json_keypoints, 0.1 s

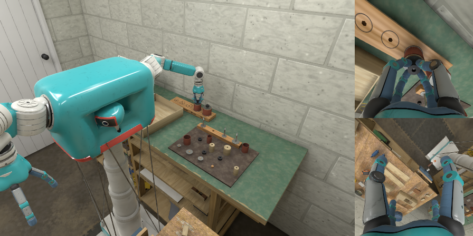R 297 -379 454, 1 -9 -100, 2 100 -9, 126, tips 0 -73 123, 72 0 123, 0 72 123, -72 0 123. L -15 739 104, 1 0 -100, 19 98 1, 19, tips 0 15 123, 15 0 123, 0 -18 123, -18 0 123. Base. Camera 775 -360 901, -55 61 -58, 75 66 -1
{"right": {"points": [296.3, -368.3, 573.9, 295.9, -451.7, 460.8, 299.0, -306.2, 447.9], "thumb": [0.0, -72.6, 123.2], "index": [72.5, 0.0, 123.2], "middle": [0.0, 72.4, 123.3], "ring": [-72.4, 0.0, 123.3]}, "left": {"points": [-15.6, 738.8, 224.3, -11.2, 758.3, 104.4, -18.4, 720.3, 104.2], "thumb": [0.0, 14.5, 123.1], "index": [14.7, 0.0, 123.1], "middle": [0.0, -17.5, 123.2], "ring": [-17.5, 0.0, 123.1]}, "base": [0.0, 0.0, 0.000]}

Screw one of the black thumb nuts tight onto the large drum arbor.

{"right": {"points": [297.1, -368.5, 573.7, 296.5, -451.8, 460.6, 299.7, -306.3, 447.7]}, "left": {"points": [-14.7, 738.6, 223.4, -9.4, 749.8, 103.4, -17.9, 727.6, 103.3], "thumb": [0.0, 4.2, 117.7], "index": [0.1, 0.0, 115.6], "middle": [-1.0, -1.4, 115.2], "ring": [-2.4, 0.0, 116.0]}, "base": [0.1, 0.0, 0.000]}
